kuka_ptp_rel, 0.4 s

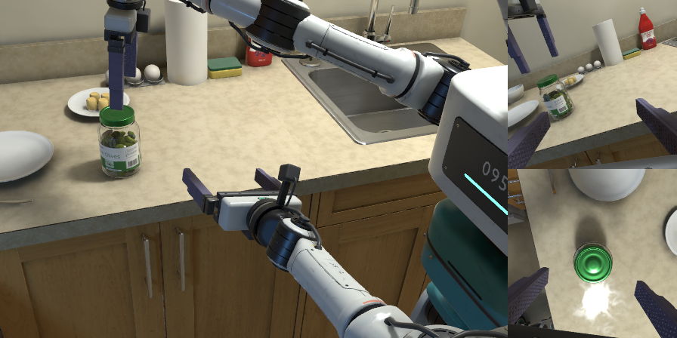R joints 112 17 98 35 69 95 148, 540 -579 197, 9 -4 -100, -34 -94 0, 128. L joints 83 -2 -103 84 -34 -3 -74, 406 -334 121, 8 -98 -20, -98 -4 -21, 128. Torso joints 378. Camera 663 462 722, -30 -76 -57, -94 33 5

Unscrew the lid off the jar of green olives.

R: PTP_REL {A1 -0.12, A2 -0.10, A3 0.24, A4 0.49, A5 0.33, A6 -0.58, A7 -0.21}
L: PTP_REL {A1 -27.49, A2 -9.55, A3 16.48, A4 -15.11, A5 -16.09, A6 -2.59, A7 -3.68}
